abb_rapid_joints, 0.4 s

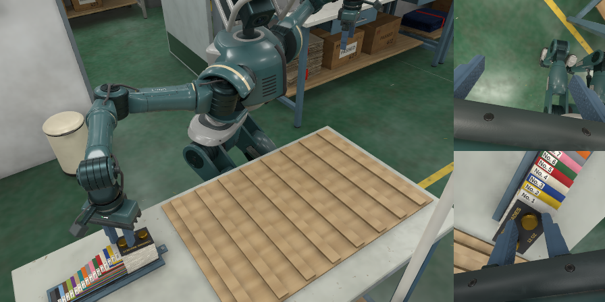R joints 75 137 -77 88 -80 93 -153, 31 -693 906, -1 -1 -100, -97 -26 1, 32. L joints 171 83 -133 125 -61 115 -135, 273 359 1014, 1 1 -100, 1 -100 -1, 110. Torso joints 262. Base. Camera 518 -1000 1570, -40 66 -63, 88 47 -6
T_ROB_R: MoveAbsJ [74.9,136.7,-77.4,87.5,-80.0,92.6,-152.8], vmax, fine, tool0;
T_ROB_R: g_MoveTo 32.4;
T_ROB_L: MoveAbsJ [170.7,83.3,-133.2,125.2,-61.3,115.3,-134.5], vmax, fine, tool0;
T_ROB_L: g_MoveTo 110.0;
Set_torso [262.4];
Set_base [0.0,0.0,0.0];

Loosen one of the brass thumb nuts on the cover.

T_ROB_R: MoveAbsJ [73.4,137.1,-76.0,87.6,-78.9,92.7,-126.7], vmax, fine, tool0;
T_ROB_L: MoveAbsJ [170.6,83.4,-133.3,125.3,-61.4,115.3,-134.6], vmax, fine, tool0;
Set_base [0.0,-0.1,0.0];
